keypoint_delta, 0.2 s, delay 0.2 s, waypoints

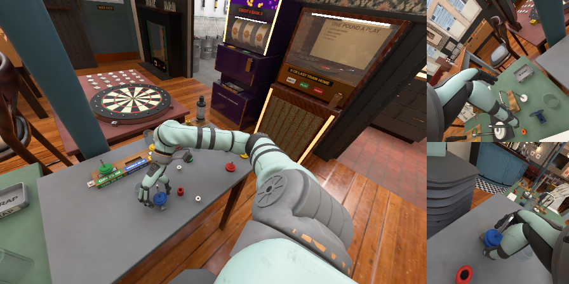R -117 477 249, 24 94 -24, -71 0 -71, 47, tips 12 10 104, 18 69 105, 4 69 105. L -482 231 28, 0 100 0, 79 0 -61, 81, tips 13 10 103, 18 -89 104, 3 -90 105. Base. Head -52 37. Camera 514, 7 67 74, 99 -11 0

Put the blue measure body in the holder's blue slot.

R501500501489501490508501510t500505500i500494500m500493500 L499500499501500501501500501 B500500500 E501500
